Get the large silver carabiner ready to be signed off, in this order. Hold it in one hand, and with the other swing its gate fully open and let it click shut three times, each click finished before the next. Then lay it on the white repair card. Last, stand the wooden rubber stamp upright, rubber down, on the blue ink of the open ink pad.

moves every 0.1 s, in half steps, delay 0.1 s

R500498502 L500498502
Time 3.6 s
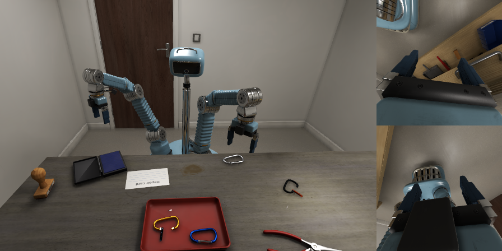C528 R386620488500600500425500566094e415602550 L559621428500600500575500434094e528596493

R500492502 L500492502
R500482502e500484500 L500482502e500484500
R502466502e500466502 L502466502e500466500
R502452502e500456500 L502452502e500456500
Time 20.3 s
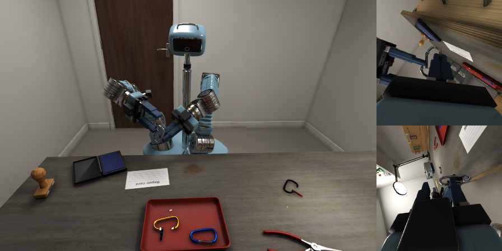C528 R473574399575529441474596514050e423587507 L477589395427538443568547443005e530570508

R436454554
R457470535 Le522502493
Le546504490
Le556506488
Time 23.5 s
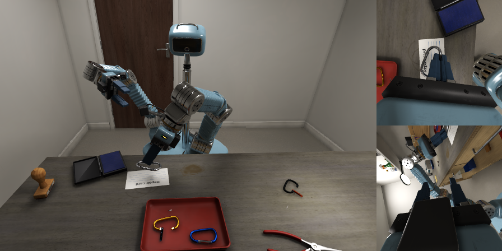C528 R442567429574528439475596513050e410578539 L469597370450586488495511599005e529584440

L496518490522478497500
L498522498512488500500
L500526502
L502524502
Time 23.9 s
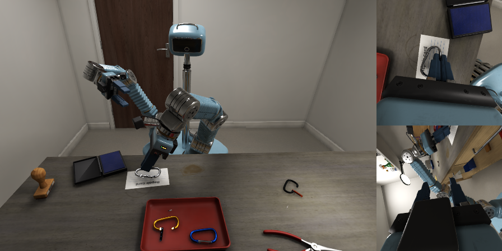C528 R442567429574528439475596513050e410578539 L468602368451587492484500599005e528586438

L500520502
L500510502
hold
L500498504
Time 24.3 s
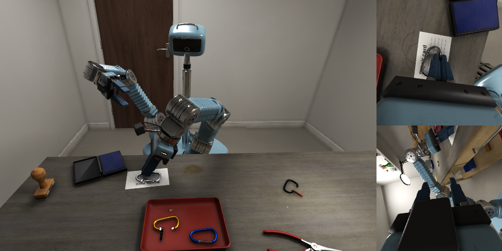C528 R442567429574528439475596513050e410578539 L468605368451587492484500599005e530585439

hold
hold
L500496502500500498510
L500496502500500498509
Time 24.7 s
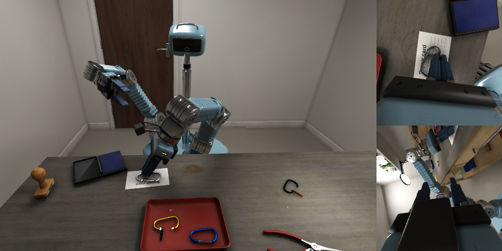C528 R442567429574528439475596513050e410578539 L468605368452587492484500599012e530585439

hold
hold
hold
L498484502
L496468502500500502500
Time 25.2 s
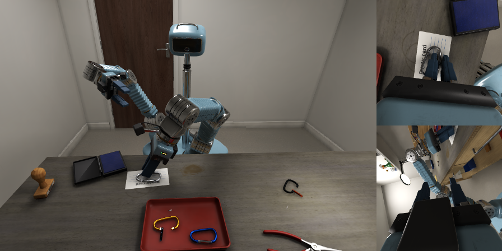C528 R442567429574528439475596513050e410578539 L468605368452588492484500599014e529585439

L476464497496496508500
L454470490493490516500
L423474485491486526500
L399474479487482534500
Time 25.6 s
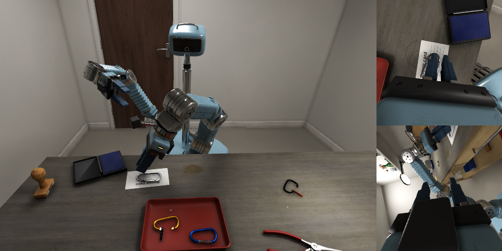C528 R442567429574528439475596513050e410578539 L462599367446583487480502598014e526586438

L385472476485480539500
L381470474483478543500
L381468472483476543500
L385468474483476543500
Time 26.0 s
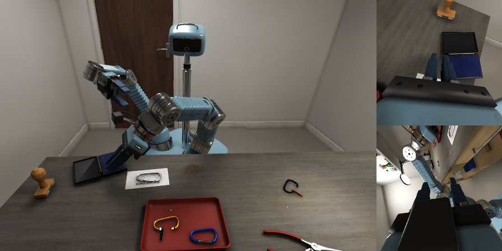C528 R442567429574528439475596513050e410578539 L438594361429564471465504594014e523585439

L395470478485480539500
L411474481487482534500
L431480484491486526500
L450484490493490520500
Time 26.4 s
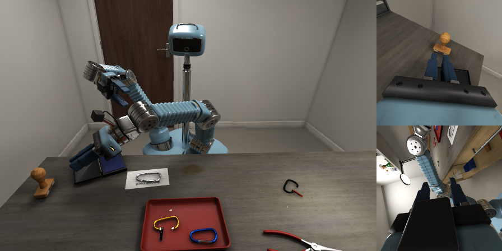C528 R442567429574528439475596513050e410578539 L417589356420541456452501588014e517586438

L474488495494494512500
L490492500
hold
hold
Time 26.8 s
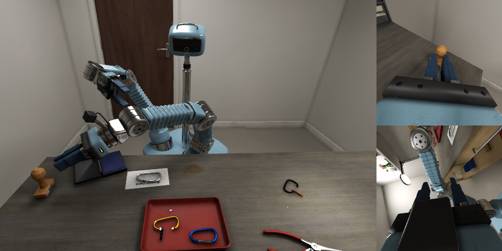C528 R442567429574528439475596513050e410578539 L412588355419534452449500586014e516586437

L490502498500500500540
L478506493500500500540
L472508491500498500536e473518481
L472508491
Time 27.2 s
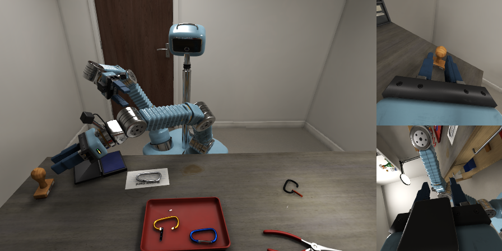C528 R442567429574528439475596513050e410578539 L409589353419535452449500586044e512588435

L472508487
L467510485
L465512483
L469510485
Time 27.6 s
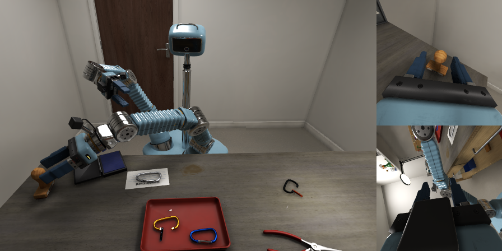C528 R442567429574528439475596513050e410578539 L403592350420535451448500586058e505593432

L482504491
hold
L502496502
hold
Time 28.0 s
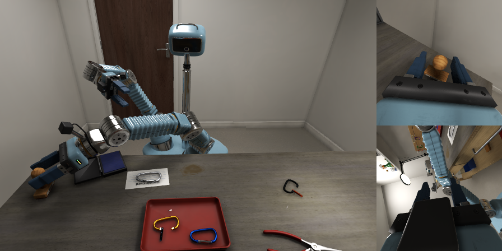C528 R442567429574528439475596513050e410578539 L399593348420535451448500585058e502595431

L502498502500500500460
L500496502500500500460
L500496502500500500460
L500496502500500500464
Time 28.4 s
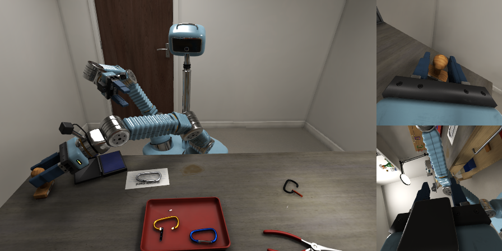C528 R442567429574528439475596513050e410578539 L399593348420535451448500585031e502595431

hold
hold
L502494504
L510476508
L521458515
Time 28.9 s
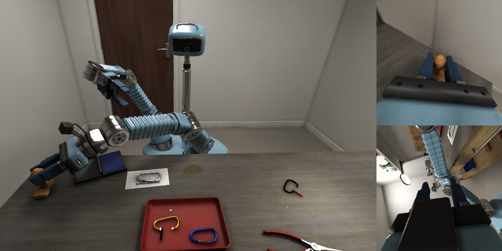C528 R442567429574528439475596513050e410578539 L400593348420535451448500585030e502594431

L535450529498496500500
L549454542498494500500
L564460558500490500500e564434566
L576470563502488498500e567432584
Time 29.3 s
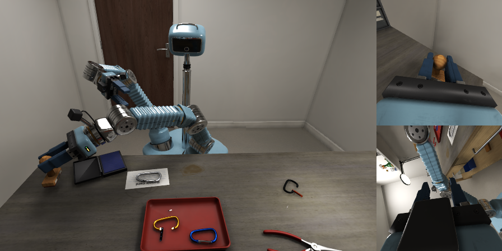C528 R442567429574528439475596513050e410578539 L408584355421534448445501584030e512584440

L570480558500488498500e559446578
L558490548500490498500e544464565
L547496540500492498500e532472559
L543496537500492500500e526476555
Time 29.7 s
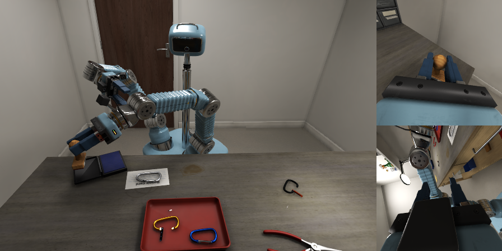C528 R442567429574528439475596513050e410578539 L421581366426534442439501579030e523575456

L535500529502494500500e519482543
L527504523502494500500e513488536
L525504521e511490532
L525502521500496500500e511492532
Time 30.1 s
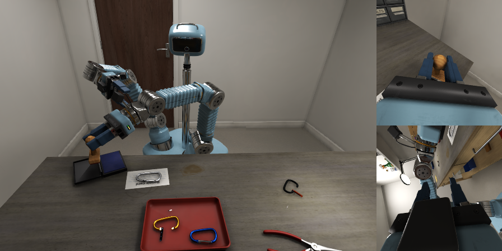C528 R442567429574528439475596513050e410578539 L428582372428535440435500576030e527572464

L525502521500494498500e511492532
L525504521e509492534
L525506523498496500500e511492536
L527510523498494500500e513494536
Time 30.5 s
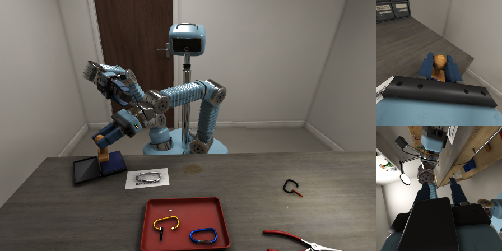C528 R442567429574528439475596513050e410578539 L433583375430535438433500575030e530570471

L521514517500496500500e509496528
L512516510
L506520504
L504522504
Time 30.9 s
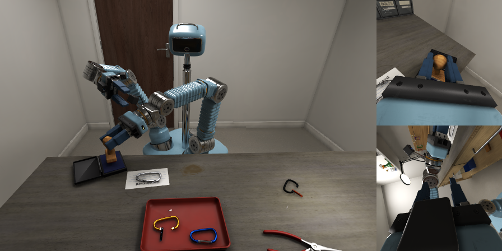C528 R442567429574528439475596513050e410578539 L436587378431535436432500573030e531570474

hold
L500502504
hold
hold
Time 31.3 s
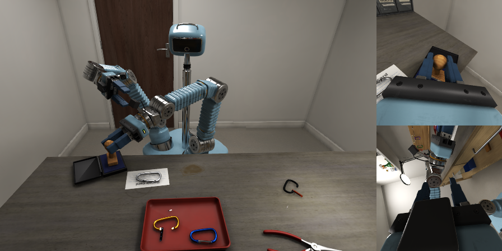C528 R442567429574528439475596513050e410578539 L437589378431534436432500573030e532570475

L502496502
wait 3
L500496504500500500530
hold
hold
L502498502
hold
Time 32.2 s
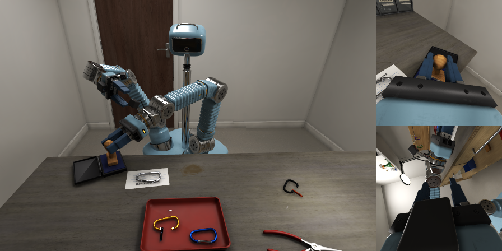C528 R442567429574528439475596513050e410578539 L436589378431535436432500573039e531570475

hold
hold
L510492512
L525486527
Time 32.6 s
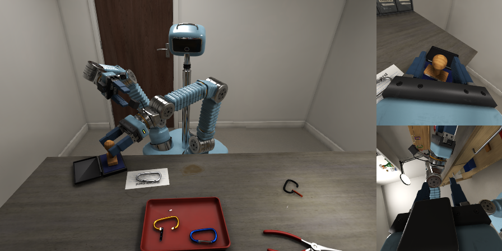C528 R442567429574528439475596513050e410578539 L437590378431535436432500573060e532570475

L539476539e512494558
L548470544e508494570
L552464548500498500500e505496578
L554460550e499500582
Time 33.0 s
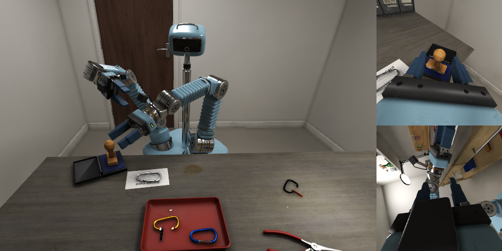C528 R442567429574528439475596513050e410578539 L443586385431534436432500573060e534569485

L548464544e491502574
L535472535e488504556
L521484519e489502530
Le494500512
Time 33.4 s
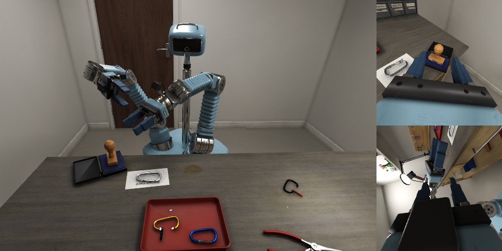C528 R442567429574528439475596513050e410578539 L453578394432534436431500573060e533569501

L502496502
hold
hold
hold
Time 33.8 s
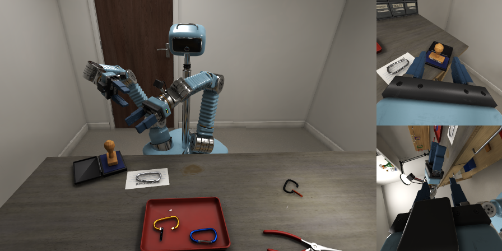C528 R442567429574528439475596513050e410578539 L454578395432535436431500573060e533569502

hold
hold
hold
hold
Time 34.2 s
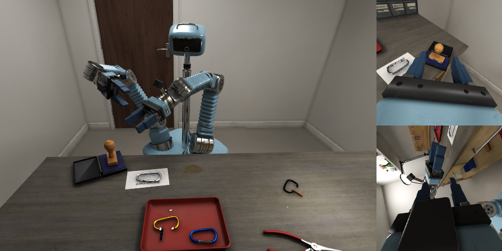C528 R442567429574528439475596513050e410578539 L454578395432535436431500573060e533569502

hold
hold
hold
hold
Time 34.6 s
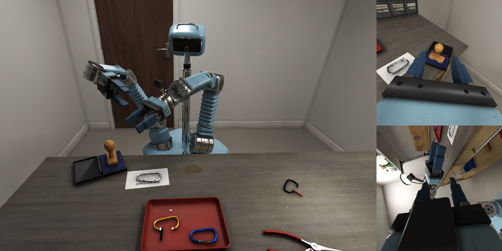C528 R442567429574528439475596513050e410578539 L454578395432535436431500573060e533569502

done
